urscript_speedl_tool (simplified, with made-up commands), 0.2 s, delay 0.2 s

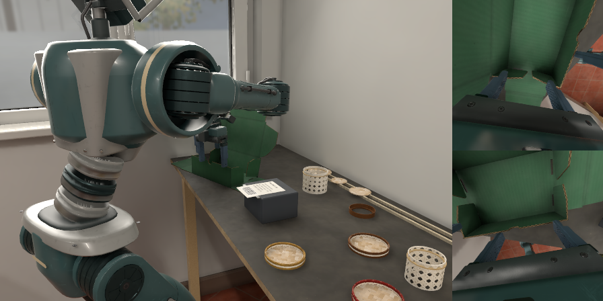R -55 372 1132, 3 100 -2, 72 -3 -70, 101. L -78 367 1278, 4 100 -6, -76 -1 -66, 80. Base. Camera 454, -1 29 96, 100 2 0

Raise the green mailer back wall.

right: speedl(in_tool([0.000, 0.000, 0.000, 0.00, 0.00, 0.00]), a=5)
right: rq_move(22)
left: speedl(in_tool([-0.003, 0.011, 0.005, 0.04, -0.02, -0.03]), a=5)
left: rq_move(131)
set_base([0.000, 0.000, 0.00])
